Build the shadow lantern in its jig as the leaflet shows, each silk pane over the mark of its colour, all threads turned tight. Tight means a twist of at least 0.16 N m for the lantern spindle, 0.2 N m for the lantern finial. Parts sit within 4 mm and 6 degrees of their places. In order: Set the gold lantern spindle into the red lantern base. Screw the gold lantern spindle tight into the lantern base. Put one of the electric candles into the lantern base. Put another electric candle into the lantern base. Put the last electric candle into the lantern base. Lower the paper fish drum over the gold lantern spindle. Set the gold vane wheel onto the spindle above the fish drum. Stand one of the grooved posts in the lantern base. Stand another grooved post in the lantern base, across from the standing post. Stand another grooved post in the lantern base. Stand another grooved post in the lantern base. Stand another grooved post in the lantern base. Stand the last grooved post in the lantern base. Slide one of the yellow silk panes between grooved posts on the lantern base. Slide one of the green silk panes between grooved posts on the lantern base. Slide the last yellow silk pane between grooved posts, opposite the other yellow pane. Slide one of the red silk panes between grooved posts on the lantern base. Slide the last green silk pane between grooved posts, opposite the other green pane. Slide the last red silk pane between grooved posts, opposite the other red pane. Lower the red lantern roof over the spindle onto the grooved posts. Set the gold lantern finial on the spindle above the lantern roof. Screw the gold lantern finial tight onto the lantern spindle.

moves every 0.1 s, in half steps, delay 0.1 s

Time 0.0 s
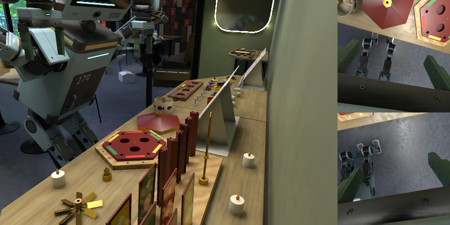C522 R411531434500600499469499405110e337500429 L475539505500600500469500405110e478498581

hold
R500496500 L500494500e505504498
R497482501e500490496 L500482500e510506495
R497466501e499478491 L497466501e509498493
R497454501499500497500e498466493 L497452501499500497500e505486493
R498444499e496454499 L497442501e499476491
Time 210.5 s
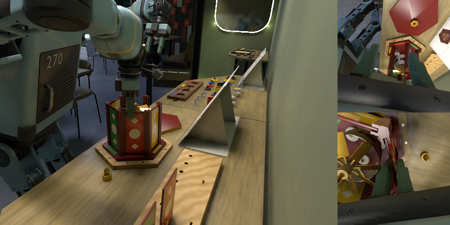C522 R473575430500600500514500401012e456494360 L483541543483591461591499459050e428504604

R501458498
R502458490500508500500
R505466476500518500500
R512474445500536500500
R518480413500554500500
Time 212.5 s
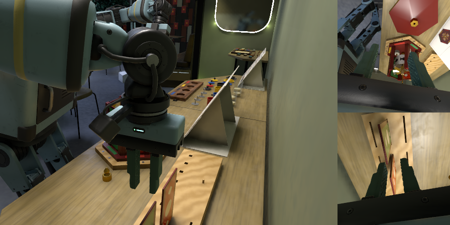C522 R493568333500600501406499535024e417501325 L483541543483591461591499459050e428504604

R503500493
hold
hold
R506512500
R511526498
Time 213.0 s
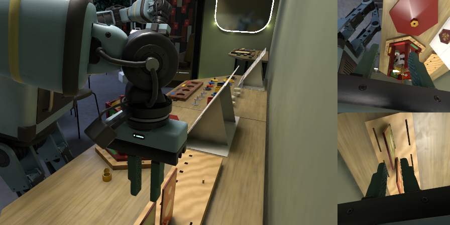C522 R493568332500600500407500537024e418501326 L483541543483591461591499459050e428504604

R509542499
R504548501
R500546500
R500534500
R500518500
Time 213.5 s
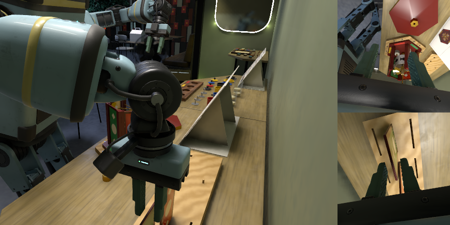C522 R495579332500600500407500537024e421504326 L483541543483591461591500459050e428504604

hold
R500500500
R500500500500500500476
hold
hold
hold
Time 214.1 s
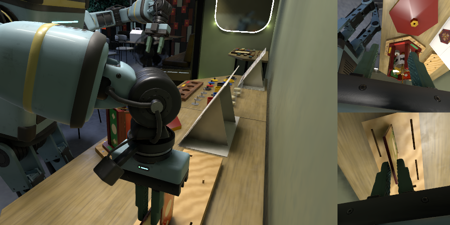C522 R495580332500600500407500537005e421505326 L483541543483591461591499459050e428504604

hold
hold
R503478499
R502456501
R501448503499498497500
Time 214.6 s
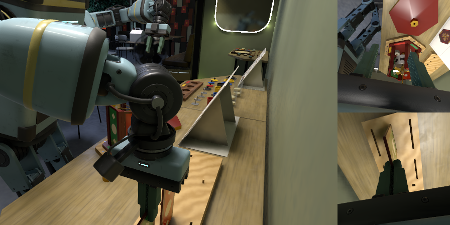C522 R495576332499600500407499537003e420504326 L483541543483591461591499459050e428504604

R497454507499492497500
R489462530500472500500
R481466557502448501500
R475464585501424503500e492484499
R472458603503408503500e499476504
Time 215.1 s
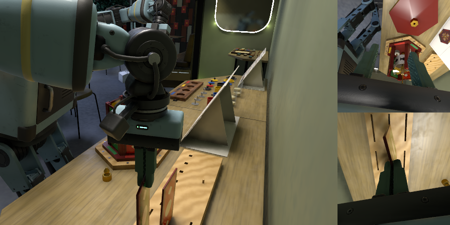C522 R491565343500600500400500501003e417501325 L483541542483591461591500459050e428504604

R478456611503400503500e512478509
R486458612503398503500e526476516
R495456611501398503500e538474523
R502452610502398501500e546470530
R506458609501400503500e556472538
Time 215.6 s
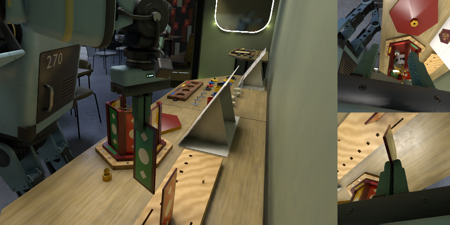C522 R487553373499600500441499419003e425494330 L483541543483591461591500459050e428504604

R511454609501400503500e560468546
R515456608502398501500e561470553
R516456606502398501500e560474557
R516456606502398501500e560474563
R514462606500398500500e558480567
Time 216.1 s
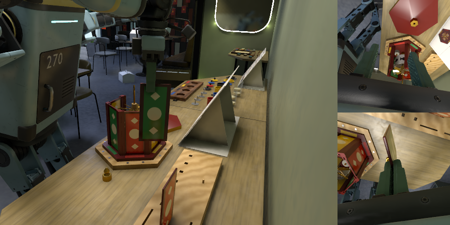C522 R491541402498600499532500405003e441486345 L483541543483591461591500459050e428504604

R513464607501400498500e555484570
R509466608503398499500e552486573
R504474608502398501500e550492576
R502476610502398501500e546494581
R499484613502398501500e543498584
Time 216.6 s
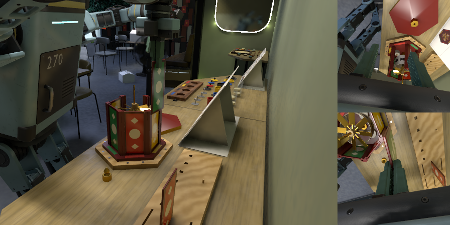C522 R492532432500600499596500471003e455482366 L483541543483591461591499459050e428504604

R493494610502400501500e541506586
R490500607500402500500e534510585
R488500600500408500500e527510583
R489508581502426501500e520512565
R490512554502450501500
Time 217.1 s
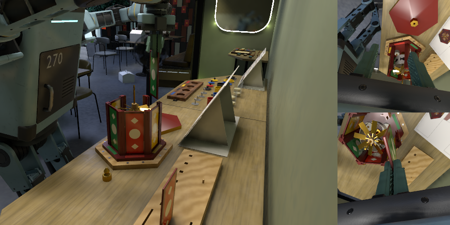C522 R489532459500600499585501553003e463485388 L483541543483591461591500459050e428504604

R497506525500476500500
R500500506501492498500
R500500500
hold
R500500500
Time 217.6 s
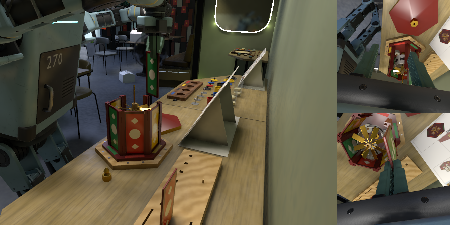C522 R489533462500600500579500562003e464486390 L483541543483591461591499459050e428504604

R502500494
R502502490
R502502488
R502504490500502500500
R502504494
R501508498
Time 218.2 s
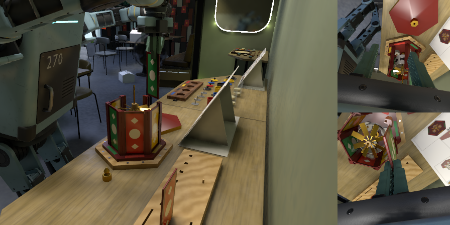C522 R489533460500600500579500561003e463486388 L483541543483591461591499459050e428504604

R500510500
R500512500
R500512500
R500512500
hold
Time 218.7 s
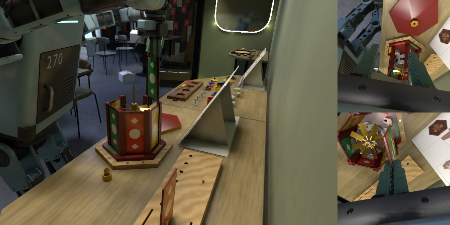C522 R489536460500600500579500561003e464488388 L483541543483591461591499459050e428504604

R500502500
hold
hold
R500526500
R500552500
R500576500e508534496
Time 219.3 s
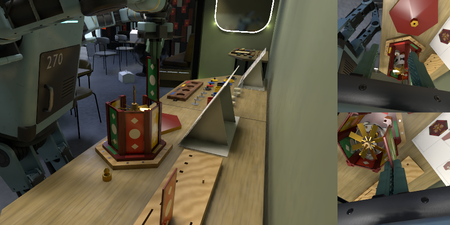C522 R490539460501600500579500561003e464489388 L483541543483591461591499459050e428504604

R498586499e508536496
R498592499e510544497
R498594499e511550500
R500588500e507546503
R500578500e505540504
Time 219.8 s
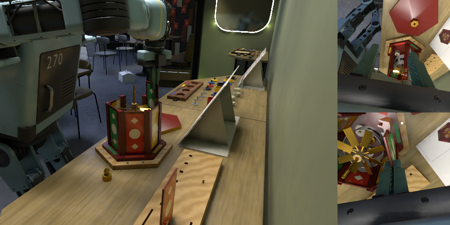C522 R489564460500600500579500561003e467503387 L483541543483591461591500459050e428504604

R498556499e503530503
R498534499e501518503
R500514500499498502500
hold
hold
